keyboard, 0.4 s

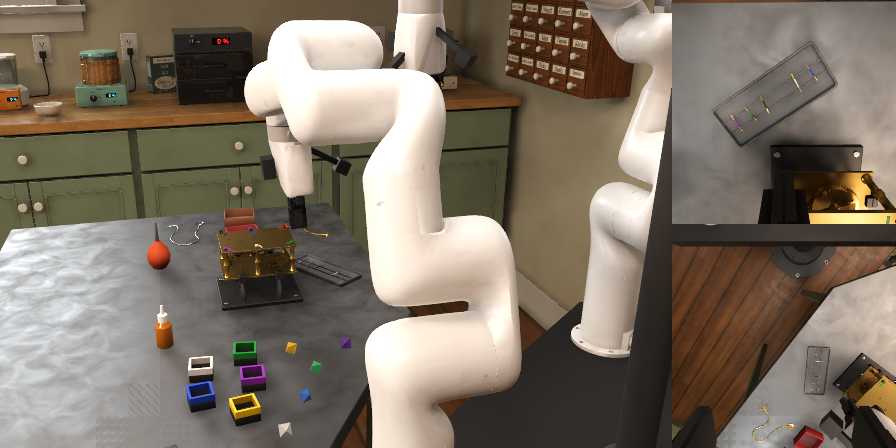R 142 223 1228, 0 100 0, -65 0 -76, 89. L -75 434 1227, 7 100 2, 23 0 -97, 0. Camera 561, 0 35 94, 100 1 0

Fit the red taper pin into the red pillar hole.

L> a5 s1
